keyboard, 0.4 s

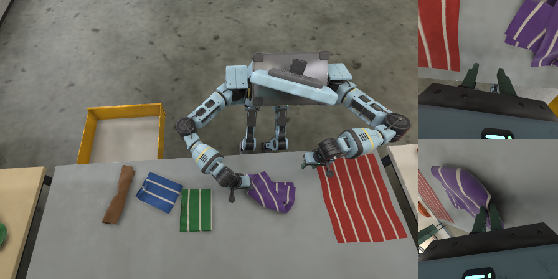R 140 1153 303, 56 83 -1, -83 56 3, 10. L 430 1088 387, -9 100 1, -100 -9 1, 42. Base. Camera 2000, -4 89 45, 100 5 0

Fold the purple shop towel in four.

R> a1 x4 L> a2
